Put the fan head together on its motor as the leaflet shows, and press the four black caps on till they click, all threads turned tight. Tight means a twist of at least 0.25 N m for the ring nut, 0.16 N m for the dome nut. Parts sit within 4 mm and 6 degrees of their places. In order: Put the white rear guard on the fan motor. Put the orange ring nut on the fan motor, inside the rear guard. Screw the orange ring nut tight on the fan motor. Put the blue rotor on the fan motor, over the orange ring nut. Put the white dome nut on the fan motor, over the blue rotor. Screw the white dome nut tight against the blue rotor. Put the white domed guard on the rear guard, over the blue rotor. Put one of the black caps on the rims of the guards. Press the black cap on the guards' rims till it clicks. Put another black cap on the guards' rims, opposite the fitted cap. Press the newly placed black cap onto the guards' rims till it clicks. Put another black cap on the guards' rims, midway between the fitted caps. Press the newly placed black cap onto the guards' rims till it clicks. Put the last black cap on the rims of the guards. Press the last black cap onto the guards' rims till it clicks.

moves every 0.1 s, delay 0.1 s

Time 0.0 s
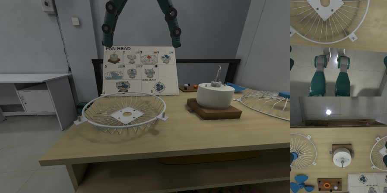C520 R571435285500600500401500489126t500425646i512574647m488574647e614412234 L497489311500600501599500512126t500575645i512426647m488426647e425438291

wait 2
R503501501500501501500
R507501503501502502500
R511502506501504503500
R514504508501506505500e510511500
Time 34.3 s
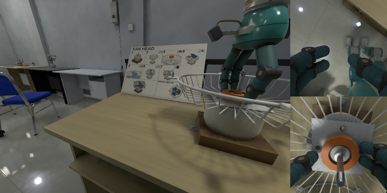C520 R551516305500600500514500599058t500462645i512537647m488537647e620454278 L427475281500600500599500512025t500522645i512479646m488479646e368438241

R501500501500442500500
R501499501500442500500
R501500501500443500500
R501500501500456500500t500505500i500495500m500495500
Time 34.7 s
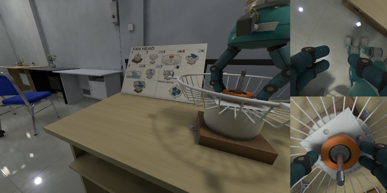C520 R552516305500600500435500576058t500462645i512537647m488537647e621454278 L427475281500600500599500512025t500522645i512479646m488479646e368438241

R500500500500478500500
Rt500505500i500495500m500495500
Rt500505500i500501500m500501500
Rt500505500i500501500m500501500
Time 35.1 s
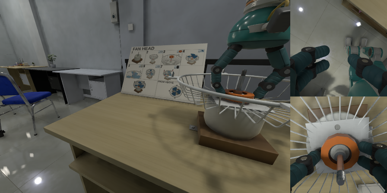C520 R552516306500600500410500544051t500466645i512535647m488534647e621455278 L427475281500600500599500512025t500522645i512479646m488479646e368438241

Rt500499500i500499500m500499500
Rt500506499i500491499m500491499
Rt500514496i500484497m500484497
Rt500522493i500481496m500481496
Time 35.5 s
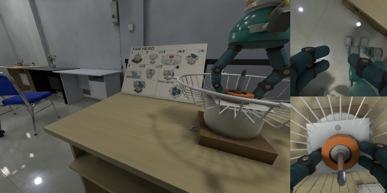C520 R552516306500600500410500544050t500469645i512535647m488535647e621455278 L427475281500600500599500512025t500522645i512479646m488479646e368438241

hold
R500500500500513500500t500522493i500482496m500482496
R500500499500535500500
R500500499500551500500e498496500
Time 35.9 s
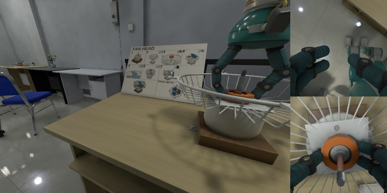C520 R552516306500600500414500550046t500470645i512534647m488533647e621455278 L427475281500600500599500512025t500522645i512479646m488479646e368438241

R499500499500556500500m500481496
R499500499500558500500
R499500499500557500500
R498500500500557500500
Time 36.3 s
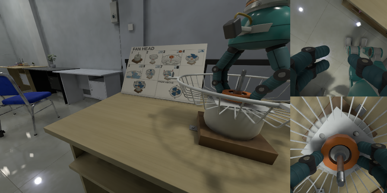C520 R552516305500600500476500597046t500470645i512534647m488533647e621454278 L427475281500600500599500512025t500522645i512479646m488479646e368438241

R498500500500557500500e497498502
R498500501500557500500
R499500501500557500500
R499500501500558500500
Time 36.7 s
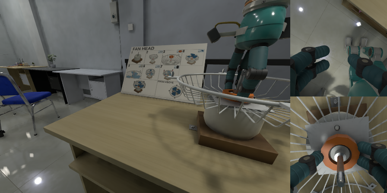C520 R551516305500600500556500583046t500470645i512534647m488533647e620454278 L427474281500600500599500512025t500522645i512479646m488479646e368438241

R499500501500558500500e498497501
R499500502500557500500
R499500502500557500500
R500500502500557500500
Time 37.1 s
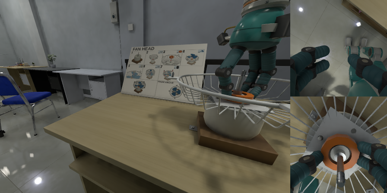C520 R551517305500600500599500512046t500470645i512534647m488533647e620453279 L427475280500600500599500512025t500522645i512479646m488479646e368438241

R500500502500558500500e500496499
R500500502500558500500
R501500502501557500500
R501500502501557500500
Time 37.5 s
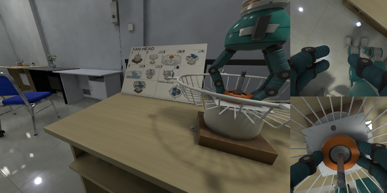C520 R551517306500600499574500433046t500470645i512534647m488533647e620453278 L427475280500600500599500512025t500522645i512479646m488479646e368439241

R501500502500557500500
R501500501500557500500
R502500501500557500500e500496498
R502500501500557499500
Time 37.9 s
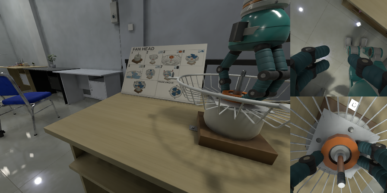C520 R551517306500600500499500400046t500470645i512534647m488533647e620453278 L427475280500600500599500512025t500522645i512479646m488479646e368439241

R502500500500558499500
R502500500500558500500
R502500500500557500500
R501500499500558499500e499496500
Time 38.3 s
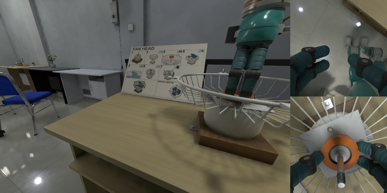C520 R552516306500600500424500435046t500470645i512534647m488533647e620452278 L427474281500600500599500512025t500522645i512479646m488479646e368438241

R501500499500557499500
R501500499500544500500
R501500500500523500500
hold
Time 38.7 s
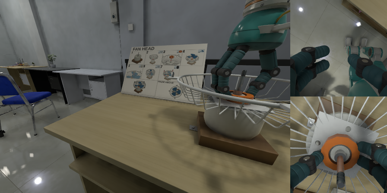C520 R552517306500600500400500507046t500470645i512534647m488533647e620451277 L427475281500600500599500512025t500522645i512479646m488479646e368438241

hold
Rt500516496i500486497m500486497
Rt500505499i500495499m500495499
Rt500499500i500501500m500501500
Rt500498500i500502500m500502500
Rt500497500i500503500m500503500
R500500500t500496500i500503500m500504500
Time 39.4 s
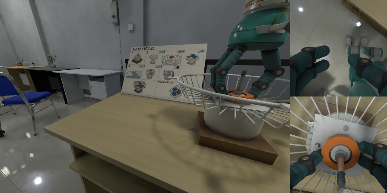C520 R552517306500600500401500513051t500468645i512536647m488535647e620451277 L427475280500600500599500512025t500522645i512479646m488479646e368438241

Ri500503500
Ri500501500
R500500500500496500500i500499500m500501500
R500499500500476500500
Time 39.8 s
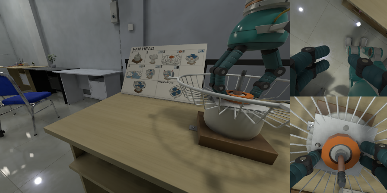C520 R552517306500600500401500512057t500465645i512539647m488538647e620451277 L427475280500600500599500512025t500522645i512479646m488479646e368439241

R500499501500455500500t500498500m500499500
R499499501500445500500
R499500501500443500500t500498500e499500501
R499500501500443500500m500499500
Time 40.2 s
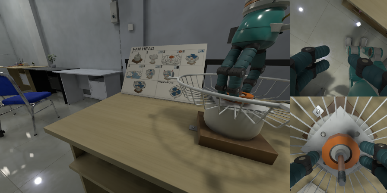C520 R552516306500600500414500449057t500463645i512538647m488538647e620452277 L427475281500600500599500512025t500522645i512479646m488479646e368438241

R499500501500443500500t500499500
R499500500500442500500
R499500500500443500500e499500501
R498500500500442500500
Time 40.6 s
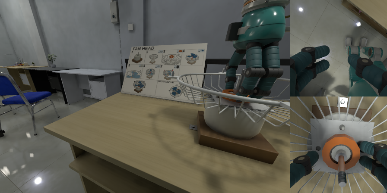C520 R551516306500600500481500402058t500463645i512538647m488537647e620452278 L427474281500600500599500512025t500522645i512479646m488479646e368438241

R498500500500443500500
R499500499499443500500
R499500499500443500500e500499500
R499500499500442501500
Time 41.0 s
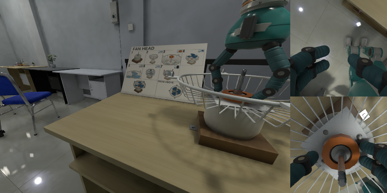C520 R551516306500600500561500421058t500463645i512538647m488537647e620453279 L427474281500600500599500512025t500522645i512479646m488479646e368438241

R500500499500443500500
R500500499500442500500
R500500499500442500500
R500500499500443500500e501499499
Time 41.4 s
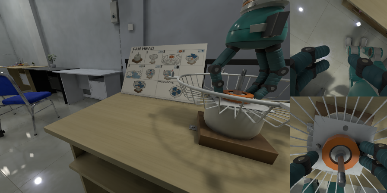C520 R551516306500600500600500494058t500463645i512538647m488537647e620453279 L427474281500600500599500512025t500522645i512479646m488479646e368438241

R501500498500443500500
R501500499500443500500
R501500499500443500500
R501500499500443500500e500499499
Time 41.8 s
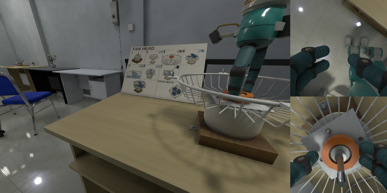C520 R551516305500600500570500571058t500463645i512538647m488537647e620454278 L427474281500600500599500512025t500522645i512479646m488479646e368438241

R501500500500443500500
R501500500500443500500
R502500500499442500500
R502500501499443500500
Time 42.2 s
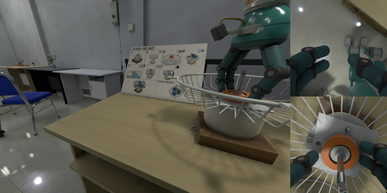C520 R551516305500600500493500600058t500463645i512538647m488537647e620454278 L427474281500600500599500512025t500522645i512479646m488479646e368438241

R501500501500443500500e501500499
R500500501500443500500
R501500501500446500500t500504501i500496500m500496500
R501500501500466500500i500495500m500495500
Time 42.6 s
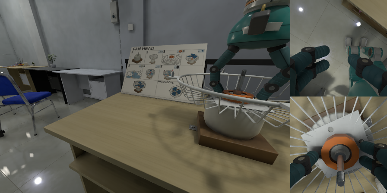C520 R552516305500600500421500561058t500463645i512537647m488537647e621455278 L427474281500600500599500512025t500522645i512479646m488479646e368438241

R500500500500488500500t500505500i500495500m500495500
Rt500505500i500495500m500495500
R500500500t500505500i500500499m500495500
Rt500504499i500497499m500497499
Rt500512497i500490498m500491498
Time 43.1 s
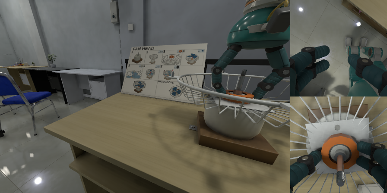C520 R552516306500600500410500544048t500468646i512534646m488532647e621455278 L427474281500600500599500512025t500522645i512479646m488479646e368438241

Rt500520494i500483497m500484496
R500500500500504500500t500522493i500482496m500483496
R500500499500523500500t500522493i500482496m500482496e500496499
R499500499500545500500
R499500499500555500500i500482496
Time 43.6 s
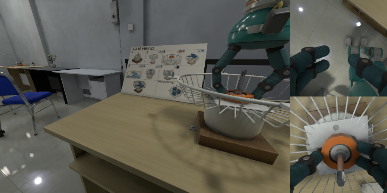C520 R552516306500600500417500556045t500470645i512532646m488531646e621455278 L427475281500600500599500512025t500522645i512479646m488479646e368438241

R499500499500557500500
R498500499500557500500
R498500499500558500500e499497500
R498500500500557500500
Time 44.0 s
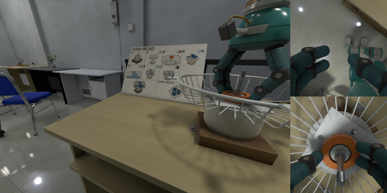C520 R552517305500600500486500599045t500469645i512532646m488531646e620455278 L427475280500600500599500512025t500522645i512479646m488479646e368439241

R498499500500557500500
R498500501500557500500
R498500501501557500500e498497501
R498499502501557499500
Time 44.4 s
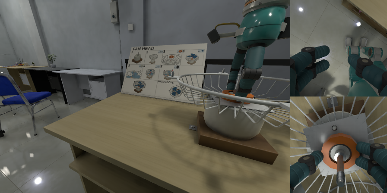C520 R551516305500600499565501576045t500469645i512532646m488531646e620454278 L427474281500600500599500512025t500522645i512479646m488479646e368438241

R499500502500558500500
R499500502500558500500
R500499503500557500500e499498500
R500500503500558500500
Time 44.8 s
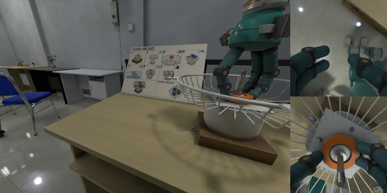C520 R551517305500600500600500501045t500470645i512532646m488531647e620454278 L427475280500600500599500512025t500522645i512479646m488479646e368439241

R500499503501558499500
R501499502500558499500
R501500502500557500500e500497499
R502500502500557500500
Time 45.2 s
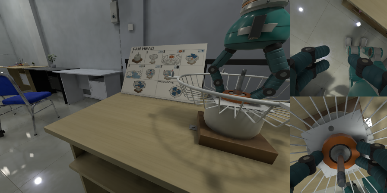C520 R551516306500600500567500425045t500470645i512532646m488531647e620453279 L427474281500600500599500512025t500522645i512479646m488479646e368438241

R502499502500558499500
R502499501500557499500
R502500501500557500500e501494497
R502499500500557500500
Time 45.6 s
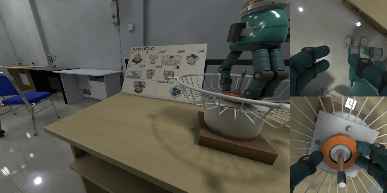C520 R551517306500600500488500401045t500470645i512532646m488531647e620453278 L427475280500600500599500512025t500522645i512479646m488479646e368439241

R502499500500557499500
R502500499500558499500
R502499499500558500500
R501499499500557500500
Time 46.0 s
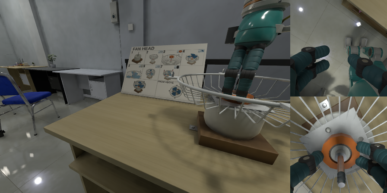C520 R552516306500600500418500443045t500470645i512532646m488531647e620451278 L427475281500600500599500512025t500522645i512479646m488479646e368438241

R501500498500554500500
R501499499500534500500
R500499499500512500500
hold
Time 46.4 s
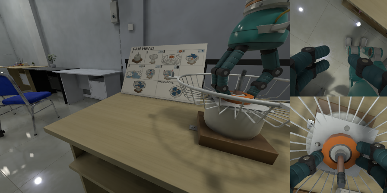C520 R552517306500600500401500510045t500470645i512532646m488531647e620452277 L427475281500600500599500512025t500522645i512479646m488479646e368438241

hold
Rt500516496i500486497m500486497
Rt500506499i500495499m500495499
Rt500499500i500501500m500501500
Rt500498500i500502500m500502500
Rt500497500i500503500m500503500
Rt500496500i500504500m500504500
Rt500492500i500506500m500507500
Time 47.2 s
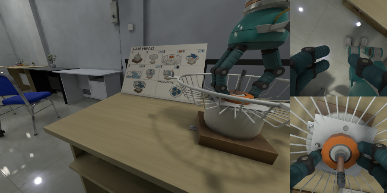C520 R552516306500600500401500512050t500467645i512534646m488534647e620452277 L427475281500600500599500512025t500522645i512479646m488479646e368438241

Rt500494500i500504500m500505500
Ri500502500m500503500
hold
R500500501500497500500
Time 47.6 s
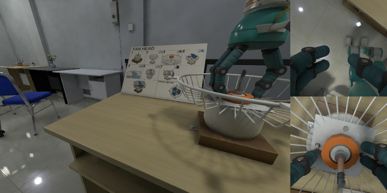C520 R552516306500600500401500512062t500460645i512539646m488539647e620452277 L427475281500600500599500512025t500522645i512479646m488479646e368438241

R500500501500477500500e499497500
R500499501500455500500
R500499501500444500500
R500500501500442500500
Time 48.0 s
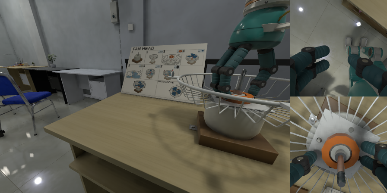C520 R552516306500600501402500479062t500460645i512539646m488539647e620451277 L427474281500600500599500512025t500522645i512479646m488479646e368438241

R499500501499441500500
R498500501500442500500e498499502
R498500500500442500500
R499500500500442500500
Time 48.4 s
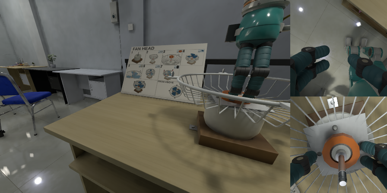C520 R551516307500600500453500412062t500460645i512539646m488539647e620452278 L427474281500600500599500512025t500522645i512479646m488479646e368438241

R499500500500442500500
R499501500500446500500
R499502499500465500500
R500504500t500504500i500496500m500496500
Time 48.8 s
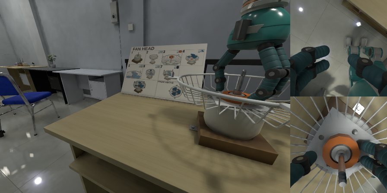C520 R551516306500600500534500406062t500460645i512539646m488539647e620453278 L427475281500600500599500512025t500522645i512479646m488479646e368438241

R500503500t500505500i500495500m500495500
Rt500505500i500495500m500495500
Rt500505500i500495500m500495500
Rt500505500i500495500m500495500
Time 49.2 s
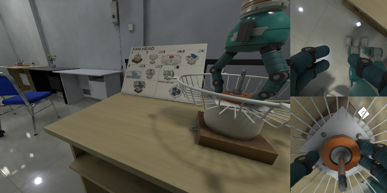C520 R551517306500600500544500410054t500464645i512535647m488535647e620454279 L427475281500600500599500512025t500522645i512479646m488479646e368438241

Rt500505500i500501500m500495500
Rt500501500i500501500m500500499
Rt500510498i500492499m500492499
Rt500520494i500483497m500483496
Rt500528490i500476494m500476494
R500500500500504500500i500478494
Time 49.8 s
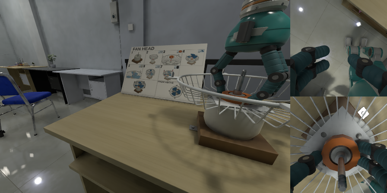C520 R551517306500600500544500410046t500469645i512533647m488533647e620454279 L427475281500600500599500512025t500522645i512479646m488479646e368438241

R500500500500524500500t500528490i500477494m500476493e500496499
R501500501500546500500
R501499500500557500500
R501499500500560500500
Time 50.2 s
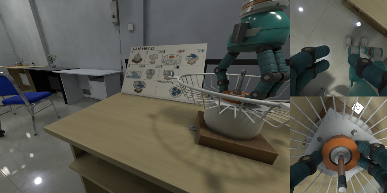C520 R551517306500600500511500401045t500470645i512532646m488532647e620453278 L427475281500600500599500512025t500522645i512479646m488479646e368438241

R501499500500559500500
R501499500501557500500e500495498
R500499500501547500500
R500499500500536500500
